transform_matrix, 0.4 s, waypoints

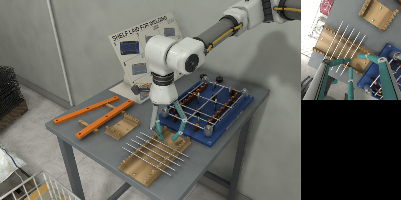R 409 -439 60, 0 1 -100, -67 -74 -1, 32, tips 0 -6 200, 27 16 200, -26 15 200. Base. Camera 468 234 640, -3 -84 -55, -100 5 -3
matrix: 0.743 -0.669 0.000 0.409 -0.669 -0.743 0.008 -0.439 -0.005 -0.006 -1.000 0.060; gripper: 0.032; thumb: 0.000 -0.006 0.200; index: 0.027 0.016 0.200; middle: -0.026 0.015 0.200
base: 0.000 0.000 0.000

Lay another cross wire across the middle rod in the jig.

matrix: 0.743 -0.669 0.003 0.409 -0.669 -0.743 -0.006 -0.439 0.006 0.003 -1.000 0.028; gripper: 0.033; index: 0.026 0.016 0.200
